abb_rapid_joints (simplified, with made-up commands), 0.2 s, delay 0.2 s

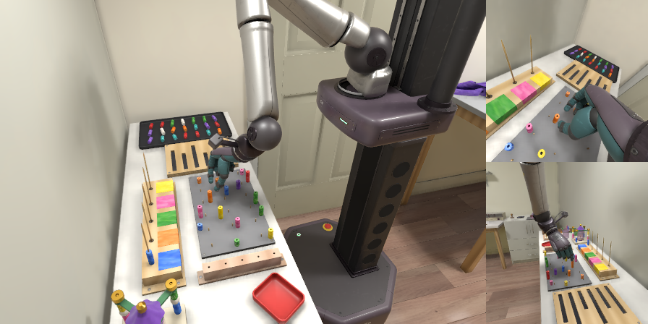R joints 12 60 40 115 77 -70 4, 502 47 64, 33 7 -94, 20 -98 0, 11, tips 15 28 124, 15 66 126, 6 43 74, -10 40 66, -21 39 60. Torso joints 755. Base. Camera 614 699 611, -23 -78 -59, -96 29 -1
MoveAbsJ [12.1,60.2,40.5,114.6,76.7,-70.2,4.1], v10, fine, tool0;
g_MoveTo 11.5;
Set_thumb [14.9,28.1,124.4];
Set_index [14.8,65.8,125.5];
Set_middle [6.3,43.4,74.3];
Set_ring [-9.5,39.9,65.7];
Set_little [-21.4,39.0,59.7];
Set_torso [755.0];
Set_base [0.0,0.0,0.0];

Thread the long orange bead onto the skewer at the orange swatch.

MoveAbsJ [12.0,60.9,40.0,114.1,76.1,-70.0,4.4], v20, fine, tool0;
g_MoveTo 11.4;
Set_thumb [14.8,28.2,124.4];
Set_index [14.4,65.3,125.4];
Set_middle [6.1,43.9,73.9];
Set_ring [-9.5,39.7,65.1];
Set_little [-21.2,39.0,59.8];
Set_base [-0.1,0.0,0.0];
